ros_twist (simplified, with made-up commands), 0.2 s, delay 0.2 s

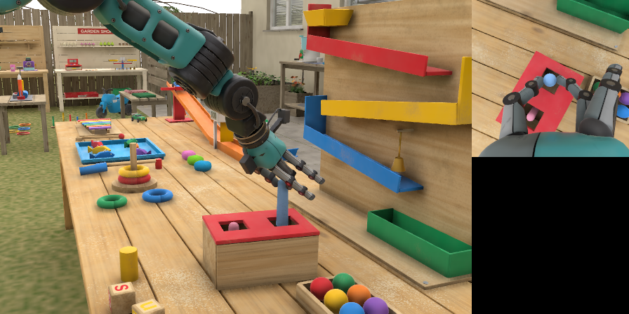R 774 122 178, 56 24 -79, 43 -90 3, 16, tips 0 -17 122, 19 81 113, 0 14 123, -19 81 113. Camera 357 -718 446, 35 91 -23, 93 -36 0

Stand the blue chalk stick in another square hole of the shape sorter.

twist: {linear: {x: 0.000, y: 0.000, z: -0.105}, angular: {x: 0.00, y: 0.00, z: 0.00}}
gripper: {position: 0.002}
thumb: {thumb_x: 0.000, thumb_y: 0.000, thumb_z: 0.000}
index: {index_x: 0.000, index_y: 0.000, index_z: 0.000}
middle: {middle_x: 0.000, middle_y: 0.000, middle_z: 0.000}
ring: {ring_x: 0.000, ring_y: 0.000, ring_z: 0.000}
